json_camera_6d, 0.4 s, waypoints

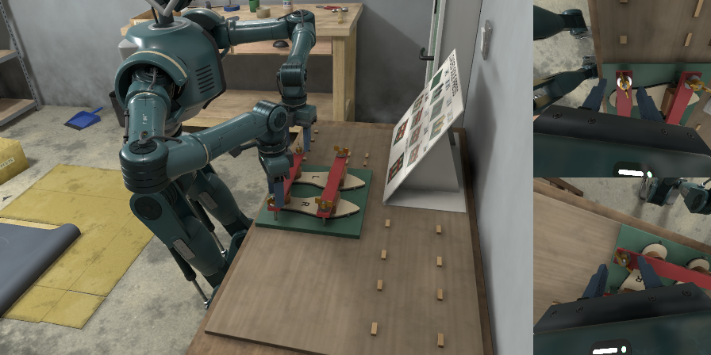R 23 43 1117, 8 85 53, -25 -49 83, 53. L 86 -93 1326, 8 85 52, 86 20 -46, 53. Base. Camera 730, -8 -85 -53
{"right": {"position": [0.023, 0.043, 1.117], "rotation": [-0.966, 0.198, -0.169, -0.247, -0.494, 0.834], "gripper": 0.053}, "left": {"position": [0.086, -0.093, 1.326], "rotation": [0.497, -0.490, 0.716, 0.864, 0.202, -0.461], "gripper": 0.053}, "base": [0.000, 0.000, 0.000]}

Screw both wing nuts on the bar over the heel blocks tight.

{"right": {"position": [0.018, 0.049, 1.123], "rotation": [-0.969, 0.191, -0.155, -0.231, -0.499, 0.835], "gripper": 0.053}, "left": {"position": [0.091, -0.089, 1.331], "rotation": [0.498, -0.489, 0.716, 0.863, 0.203, -0.462], "gripper": 0.053}, "base": [0.000, 0.000, 0.000]}
